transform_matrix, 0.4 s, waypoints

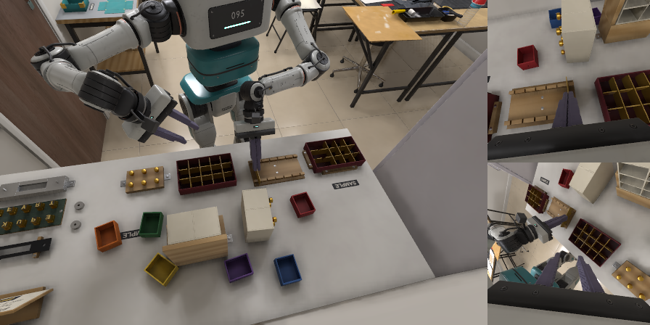R 399 -308 222, -5 57 -82, 8 -82 -57, 44. L 502 -121 40, 51 -18 -84, -33 -94 0, 1. Base. Camera 852 -423 744, -46 32 -83, 52 85 5
right matrix: 0.995 0.080 -0.053 0.399 0.096 -0.816 0.570 -0.308 0.002 -0.572 -0.820 0.222; gripper: 0.044
left matrix: 0.791 -0.333 0.513 0.502 -0.279 -0.943 -0.182 -0.121 0.544 0.001 -0.839 0.040; gripper: 0.001
base: 0.000 0.000 0.000

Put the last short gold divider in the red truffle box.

right matrix: 0.995 0.080 -0.053 0.399 0.096 -0.815 0.571 -0.308 0.002 -0.573 -0.819 0.222
left matrix: 0.792 -0.334 0.511 0.504 -0.280 -0.943 -0.182 -0.116 0.543 0.001 -0.840 0.066; gripper: 0.000
